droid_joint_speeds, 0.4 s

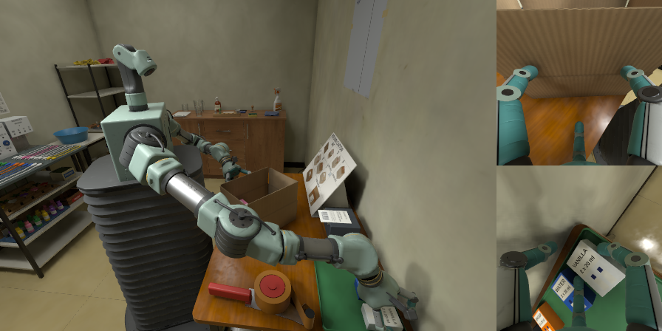R joints 60 54 -65 45 -126 56 2, 622 -628 43, 46 -21 -86, -78 36 -51, 70, tips 0 -46 147, 34 20 147, -38 21 146. L joints 33 43 -62 129 -142 50 -74, 382 2 101, 26 -81 -53, -74 -52 43, 135, tips 0 75 147, 66 -38 146, -65 -38 147. Torso joints 349. Base. Camera 182 -881 662, 23 87 -44, 96 -27 -3

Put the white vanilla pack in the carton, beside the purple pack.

[0.00, 0.00, 0.00, 0.01, 0.00, 0.00, 0.01, 0.65, 0.000, 0.000, 0.000, -0.010, -0.002, -0.002, 0.007, -0.002, 0.001, 0.00, 0.00, 0.00, 0.00, 0.00, 0.00, 0.00, 0.05, 0.000, 0.000, 0.000, 0.000, 0.000, 0.000, 0.000, 0.000, 0.000, 0.000, 0.000, 0.000, 0.000]
